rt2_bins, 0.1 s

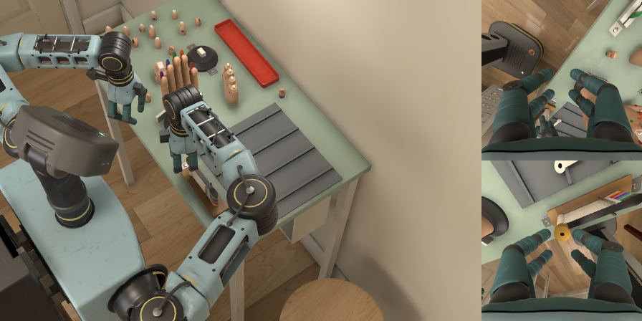R 357 162 864, -8 4 -100, -41 -91 0, 31, tips 19 -23 131, 19 23 131, -19 23 131, -19 -23 131. L 319 335 900, 0 0 -100, 84 54 0, 23, tips 19 20 131, 19 -20 131, -19 -20 131, -19 19 131. Base. Camera -35 -615 2227, 31 43 -85, 80 -59 -1

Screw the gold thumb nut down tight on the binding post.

0 128 128 128 128 128 128 201 128 133 128 128 124 128 128 124 128 128 132 128 128 128 128 128 128 128 202 128 128 128 128 128 128 128 128 128 128 128 128 128 128 128
